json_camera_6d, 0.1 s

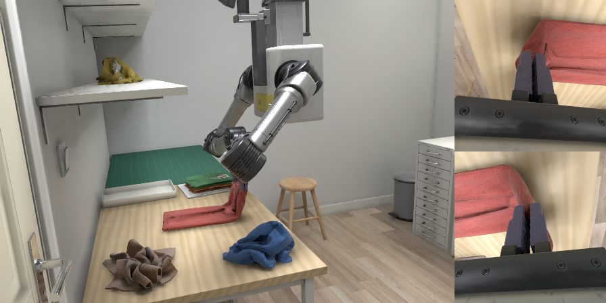R 36 106 1534, 1 98 21, 99 -4 13, 6. L 61 132 1411, 1 98 21, -99 4 -12, 3. Base. Camera 576, -6 -97 -22
{"right": {"position": [0.036, 0.106, 1.534], "rotation": [-0.133, -0.209, 0.969, 0.991, -0.041, 0.128], "gripper": 0.006}, "left": {"position": [0.061, 0.132, 1.411], "rotation": [0.130, 0.203, -0.970, -0.991, 0.039, -0.125], "gripper": 0.003}, "base": [0.000, 0.000, 0.000]}

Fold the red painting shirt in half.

{"right": {"position": [0.005, 0.099, 1.528], "rotation": [-0.133, -0.206, 0.969, 0.989, -0.092, 0.116], "gripper": 0.007}, "left": {"position": [0.028, 0.125, 1.404], "rotation": [0.130, 0.201, -0.971, -0.989, 0.090, -0.114], "gripper": 0.001}, "base": [0.000, 0.000, 0.000]}
